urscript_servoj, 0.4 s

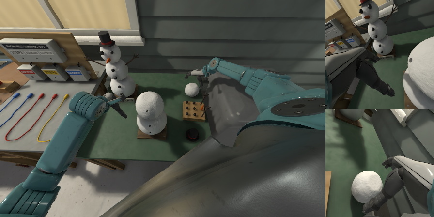R joints 46 63 -48 54 97 -40 -35, 528 -568 111, 0 0 -100, 99 13 0, 96, tips 15 -25 115, 21 119 116, 4 119 118. L joints 49 8 -53 102 16 -86 65, 511 -39 220, 0 -31 -95, -100 0 0, 96, tips 15 12 123, 21 -104 125, 4 -106 125. Torso joints 305. Base. Head -33 54. Camera 131 -40 651, 49 -32 -81, -55 -84 0
servoj([0.8017, 1.0962, -0.8370, 0.9342, 1.7015, -0.7004, -0.6111]) # right
rq_move(0) # right
set_thumb([0.015, -0.025, 0.115]) # right
set_index([0.021, 0.119, 0.116]) # right
set_middle([0.004, 0.119, 0.118]) # right
servoj([0.8608, 0.1388, -0.9248, 1.7740, 0.2835, -1.4986, 1.1425]) # left
rq_move(0) # left
set_thumb([0.015, 0.012, 0.123]) # left
set_index([0.021, -0.104, 0.125]) # left
set_middle([0.004, -0.106, 0.125]) # left
set_torso([0.305])
set_base([0.000, 0.000, 0.0000])
set_head([-0.5768, 0.9419])

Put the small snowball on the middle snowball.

servoj([0.7906, 1.0553, -0.8242, 0.8745, 1.7164, -0.6877, -0.6652]) # right
set_thumb([0.015, -0.021, 0.117]) # right
set_index([0.021, 0.116, 0.117]) # right
set_middle([0.004, 0.117, 0.119]) # right
set_index([0.021, -0.105, 0.124]) # left
set_middle([0.004, -0.107, 0.125]) # left
set_head([-0.5746, 0.9418])
